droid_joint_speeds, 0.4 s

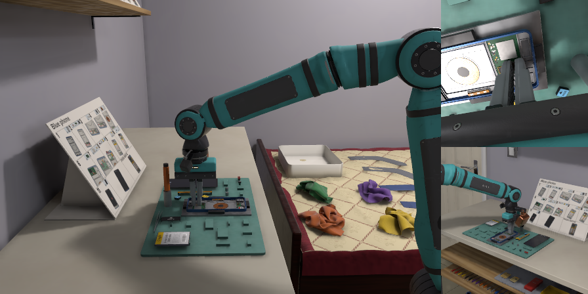R joints 13 7 106 0 67 72, 688 -142 829, 0 0 -100, 100 10 0, 4. Base. Camera 538 821 1274, 8 -95 -29, -100 -8 -1

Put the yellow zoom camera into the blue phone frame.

[0.01, 0.00, -0.01, 0.00, 0.01, 0.00, 0.94, 0.000, 0.000, 0.000]
